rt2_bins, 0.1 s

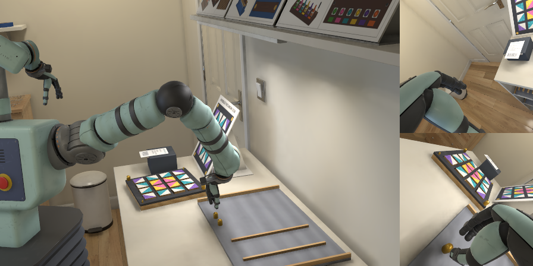R 269 -535 61, 0 0 -100, 83 55 0, 23, tips 13 21 104, 17 57 105, 3 57 105. L 402 54 379, -1 0 -100, -100 0 1, 81, tips 13 10 103, 18 -89 104, 3 -90 105. Base. Camera -1067 -868 717, 92 25 -29, 24 -97 -8

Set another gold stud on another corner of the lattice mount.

0 128 128 125 128 128 127 183 128 128 128 128 128 128 128 128 128 128 128 128 128 128 128 0 128 128 128 128 128 128 128 128 128 128 128 128
